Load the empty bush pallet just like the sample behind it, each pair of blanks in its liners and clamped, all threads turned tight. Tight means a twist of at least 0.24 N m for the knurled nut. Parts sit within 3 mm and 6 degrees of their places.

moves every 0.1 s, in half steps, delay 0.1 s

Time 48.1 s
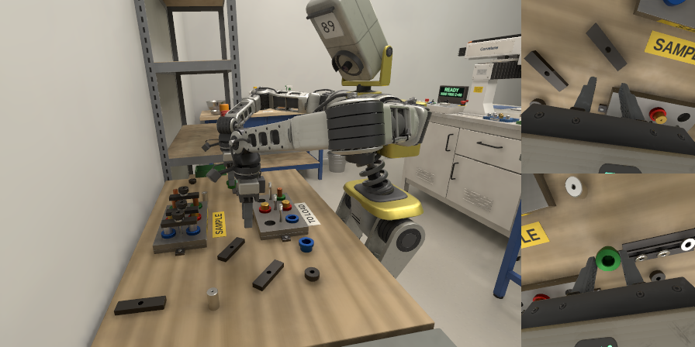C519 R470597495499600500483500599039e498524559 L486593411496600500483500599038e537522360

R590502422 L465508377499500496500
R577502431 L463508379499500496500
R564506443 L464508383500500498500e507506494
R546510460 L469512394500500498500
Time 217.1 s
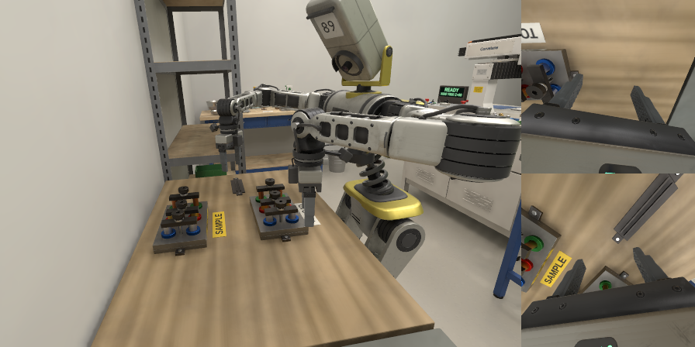C519 R469582498500600500546500589080e501523563 L524581399500600500492500400080e571527344

hold
hold
hold
hold
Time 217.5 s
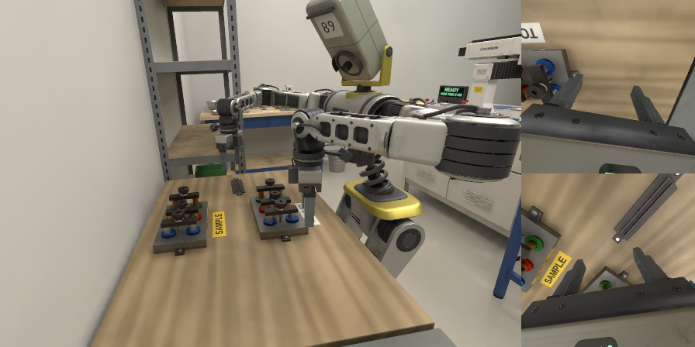C519 R469582498500600500546500589080e500523563 L524581399500600500492500400080e571527344

hold
hold
hold
hold
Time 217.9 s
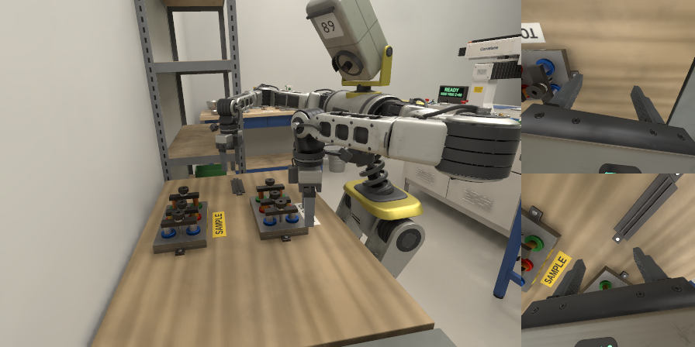C519 R469581498500600500546500589080e500523563 L524581399500600500492500400080e571527344

done
